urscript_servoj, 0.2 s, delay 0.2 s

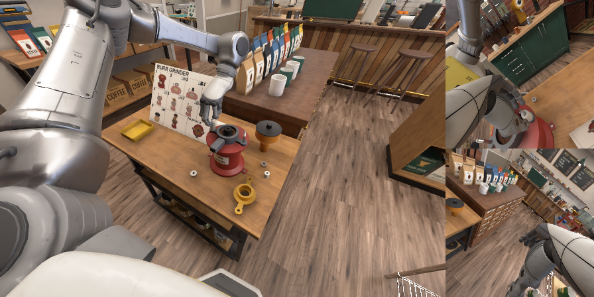R joints 16 106 31 108 -75 94 -150, 406 -389 444, 0 0 -100, 100 0 0, 104, tips 9 -10 133, 25 112 135, 7 113 135, -11 113 131. L joints 107 58 -116 78 -46 104 20, 553 271 206, 0 0 -100, 99 -14 0, 30, tips 15 -28 134, 26 -73 136, 7 -74 135, -11 -43 71. Torso joints 646. Base. Head 25 45. Camera 128 33 546, 64 30 -71, 42 -91 0
servoj([0.2729, 1.8572, 0.5431, 1.8930, -1.3080, 1.6357, -2.6147]) # right
rq_move(0) # right
set_thumb([0.009, -0.010, 0.133]) # right
set_index([0.025, 0.112, 0.135]) # right
set_middle([0.007, 0.113, 0.135]) # right
set_ring([-0.011, 0.113, 0.131]) # right
servoj([1.8625, 1.0086, -2.0280, 1.3629, -0.8070, 1.8139, 0.3506]) # left
rq_move(182) # left
set_thumb([0.015, -0.028, 0.134]) # left
set_index([0.026, -0.073, 0.136]) # left
set_middle([0.007, -0.074, 0.135]) # left
set_ring([-0.011, -0.043, 0.071]) # left
set_torso([0.646])
set_base([0.000, 0.000, 0.0000])
set_head([0.4326, 0.7913])

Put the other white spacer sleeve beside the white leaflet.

servoj([0.2733, 1.8570, 0.5437, 1.8935, -1.3081, 1.6368, -2.6143]) # right
servoj([1.8279, 0.9995, -2.0273, 1.3720, -0.8227, 1.7753, 0.3534]) # left
set_base([0.000, 0.000, -0.0001])
